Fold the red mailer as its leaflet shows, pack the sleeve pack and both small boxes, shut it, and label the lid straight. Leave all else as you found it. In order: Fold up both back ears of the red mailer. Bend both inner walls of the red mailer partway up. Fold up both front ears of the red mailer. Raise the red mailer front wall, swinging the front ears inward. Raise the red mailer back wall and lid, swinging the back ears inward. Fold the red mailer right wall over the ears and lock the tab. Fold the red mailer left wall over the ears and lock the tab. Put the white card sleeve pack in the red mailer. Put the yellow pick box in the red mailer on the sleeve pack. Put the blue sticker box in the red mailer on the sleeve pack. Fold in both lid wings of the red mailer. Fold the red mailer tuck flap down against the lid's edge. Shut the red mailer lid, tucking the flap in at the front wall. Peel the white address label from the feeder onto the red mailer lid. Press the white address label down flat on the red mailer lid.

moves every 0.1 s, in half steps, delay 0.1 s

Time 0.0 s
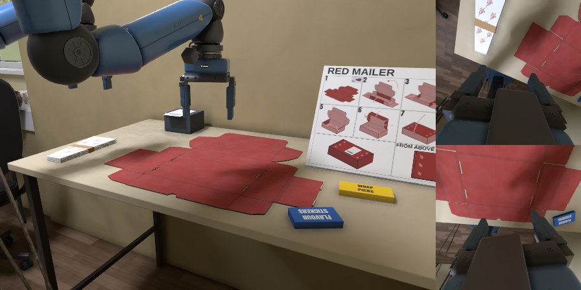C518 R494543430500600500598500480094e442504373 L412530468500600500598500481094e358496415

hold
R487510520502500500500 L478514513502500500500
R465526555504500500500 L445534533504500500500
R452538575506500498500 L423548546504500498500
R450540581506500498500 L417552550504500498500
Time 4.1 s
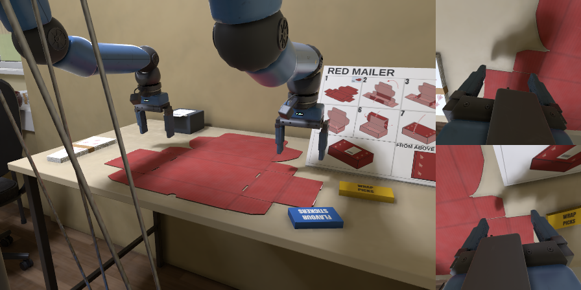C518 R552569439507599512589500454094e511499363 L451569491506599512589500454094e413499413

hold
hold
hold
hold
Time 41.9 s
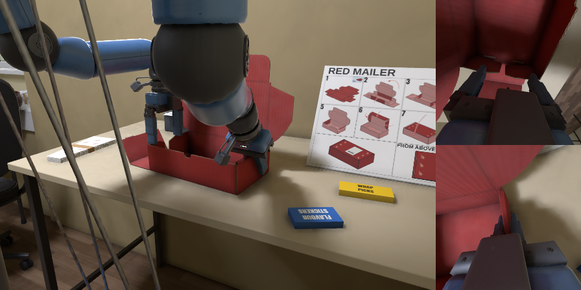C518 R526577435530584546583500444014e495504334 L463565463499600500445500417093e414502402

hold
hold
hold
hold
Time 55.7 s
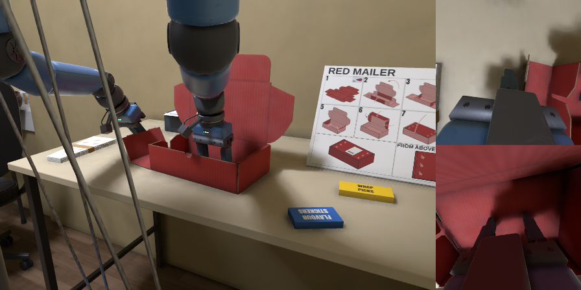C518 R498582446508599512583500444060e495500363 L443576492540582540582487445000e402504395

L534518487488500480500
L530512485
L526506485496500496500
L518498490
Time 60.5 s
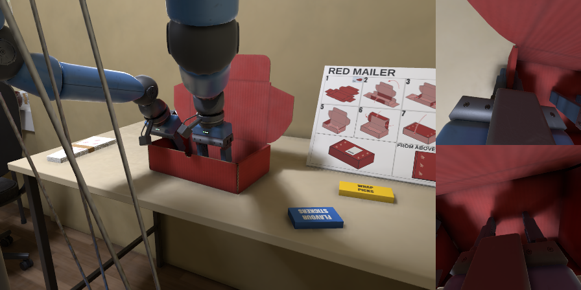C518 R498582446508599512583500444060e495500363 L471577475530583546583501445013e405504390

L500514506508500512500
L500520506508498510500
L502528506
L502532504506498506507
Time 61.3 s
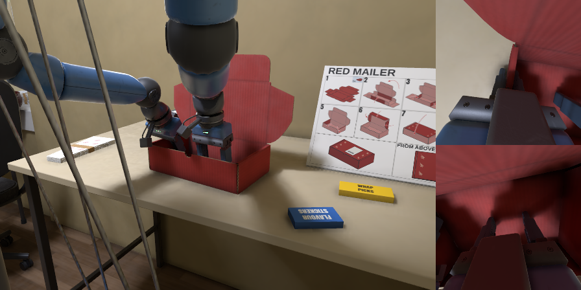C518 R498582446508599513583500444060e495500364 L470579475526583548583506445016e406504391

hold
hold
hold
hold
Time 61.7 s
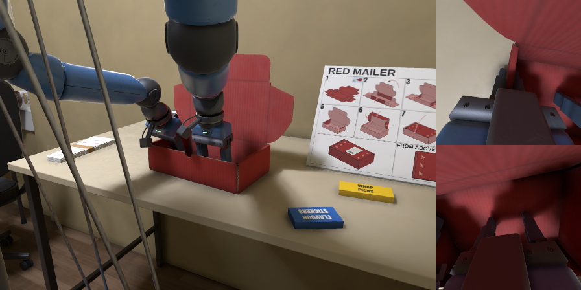C518 R498582446509599513583500444060e495500363 L470579475526584548583506444016e406504391

L502536506506498502516
L502538506508498504500
L502538508510498508500
L502536508512498510500
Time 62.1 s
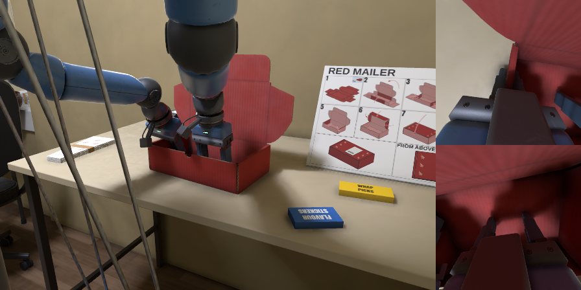C518 R498582446509599513583500444060e495500363 L470579475525584548583507444017e406504391

hold
hold
hold
hold
hold
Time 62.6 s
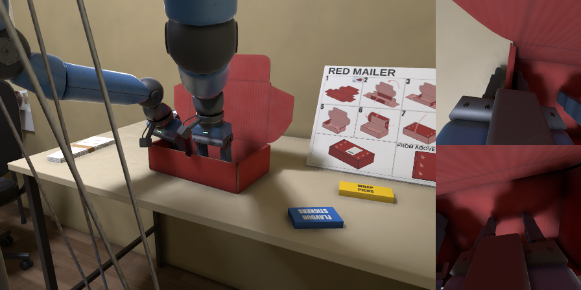C518 R498582446509599513583500444060e495500363 L470579475523584549581511442032e407504392

R504512502 L504524508508492498500
R508494506 L504512506506492494500
R508478506 L504502506502492488500
R506468504 L506492506498494482500
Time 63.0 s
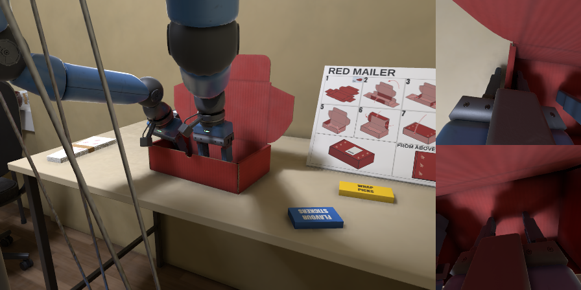C518 R499581446508599511583500444060e495500363 L471579475525585547582508443032e406504391

R502478500 L504492504500496484500
L500494502
hold
hold
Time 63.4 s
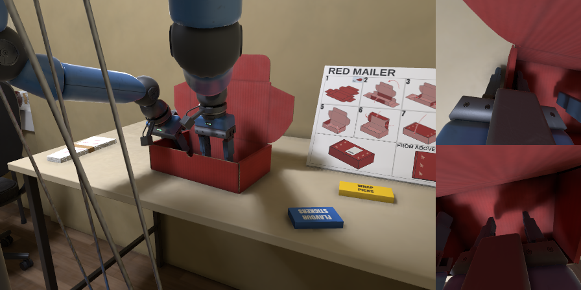C518 R499577446508599512583500444060e495500362 L471578475531583547583500445032e405504390

hold
hold
L500500498
R500502500 L498500496
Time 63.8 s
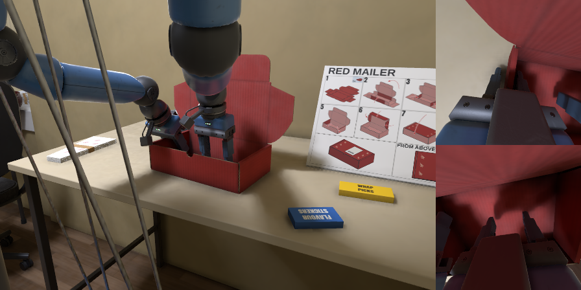C518 R499577447508599512583500444060e495500362 L471578475531583547583501445032e404504389

hold
R500502500
hold
hold
R500466498 L500464500
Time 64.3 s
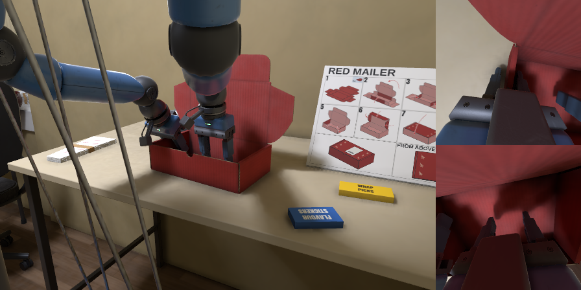C518 R499577447508599512583500444060e495500362 L471577475531583547583501445032e404504389

R502430496500500500512 L498426500498500500540
R514418490500506500500 L488414500498500500540
R531426475500514500500 L474420505498498502540
R553444461498528502500 L444438511490496506540
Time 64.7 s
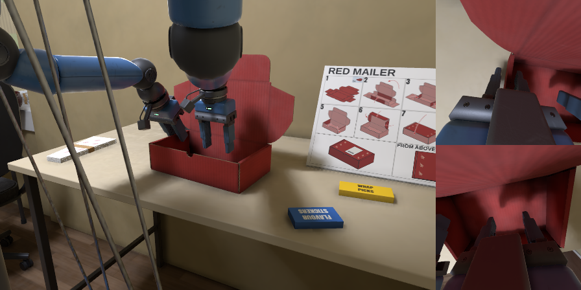C518 R501565446508599512582500443060e495501359 L470565475531583546583500445039e402504387

R573464448498540504500 L416456520482494508540
R583476442498544506500 L403470524480492510527
R585482440498544506500 L397478525480490512500
R587486442496544504500 L393486523478492513500
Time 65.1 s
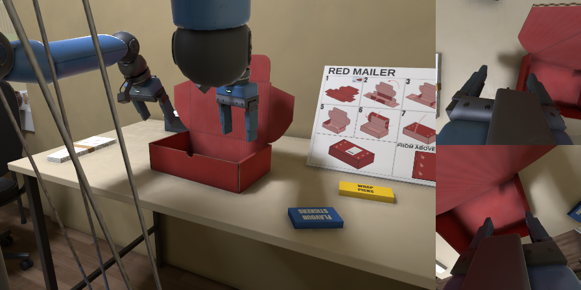C518 R515555436507599509565502424072e498503351 L454554479524589538586499448094e401504386

R589490444496544504500 L393496523478492511500
R591498450498546504500 L393508523480492510500
R595506456498546502500 L393520523480490512500
R597516462498544502500 L395530523480490512500
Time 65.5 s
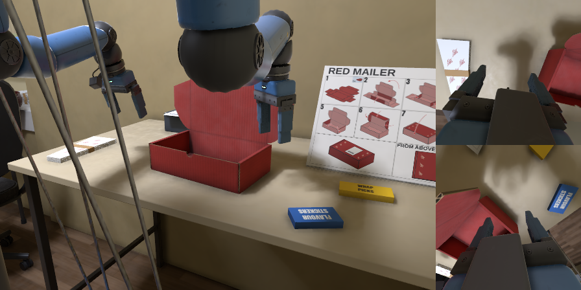C518 R534553423506600505535503406072e501503347 L431552483515596525589498454094e402504392

R597522468498542504500 L397538523480492512500
R595530472498542504500 L399544523480492510500
R595534478498542504500 L403548522482492510500
R596536480498540502500 L402548520482494510500
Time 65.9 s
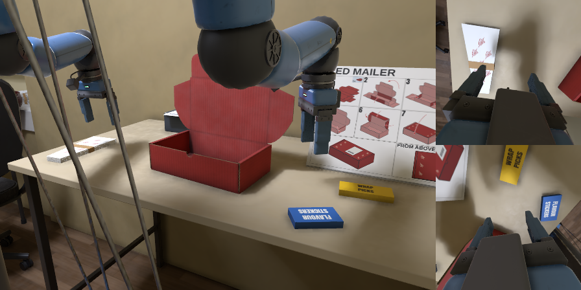C518 R555558416503600503503502400072e506502350 L408560488507599511591499459094e400503402

R596538482498540502500 L408544518482494510500
R594538482498540504500 L444526511
R588536484498538502500 L482510502498498504500
R556522489500522500500
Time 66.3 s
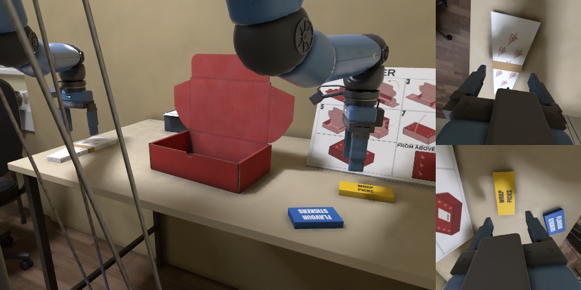C518 R576566412500600500473500404072e518499356 L390569492501600500593499463094e397500413

L502498498
hold
R496498500500500500500
hold
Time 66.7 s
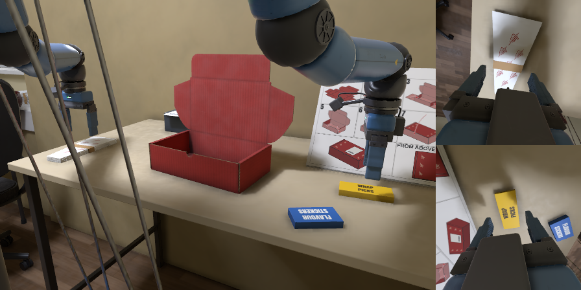C518 R583569410500600500463500407072e523497359 L391568492500600500593501464094e397500413

R500500502
hold
R500518500 L502518498
R498548500 L500548496
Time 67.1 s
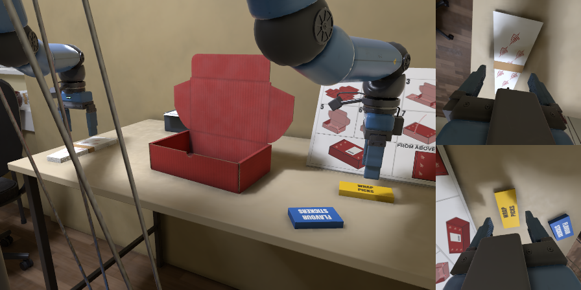C518 R583569410500600500463500407072e523496359 L390569492500600500593500464094e397500413

R498562500 L498564498
R500556502500500498500 L498558500
R500538500 L500538500500500500500
R500516500 L500516500
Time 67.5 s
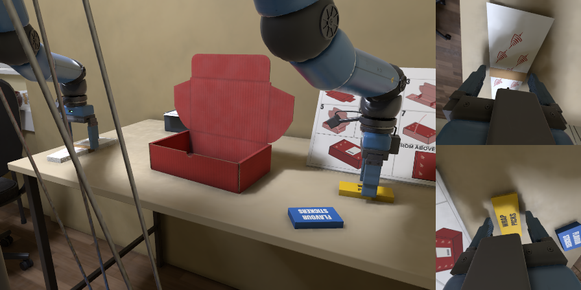C518 R583580410500600500463500407072e526495361 L390580491500600500593500464094e397499415

L500502498
hold
R498498498500500500497 L500498498500500500497
L500500500
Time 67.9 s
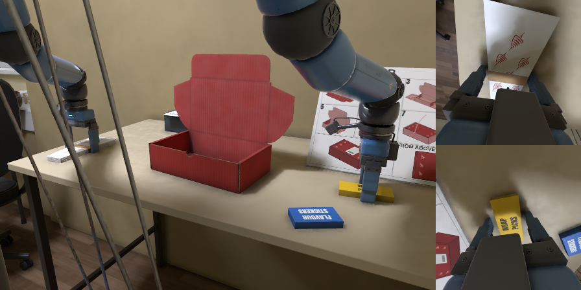C518 R583582410500600500463500407072e526495361 L390582491500600500593500464094e397499416

R500500500
hold
R500500500500500500497 L500498500500500500497
hold
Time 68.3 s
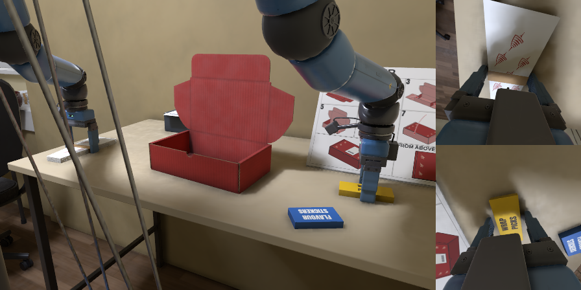C518 R583582410500600500463500407069e526495361 L390583491500600500593500464091e397499416

R500500500500500500497 L500500500500500500497
hold
R500498500500500500497 L500500500500500500497
hold
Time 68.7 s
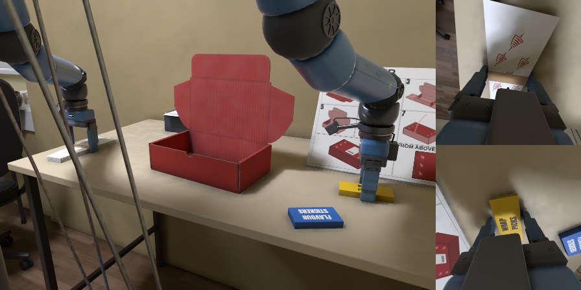C518 R583583410500600500463500407063e526495362 L390583491500600500593500464085e397499416

R500500500500500500497 L500500500500500500497
hold
R500500500500500500497 L500498500500500500497
hold
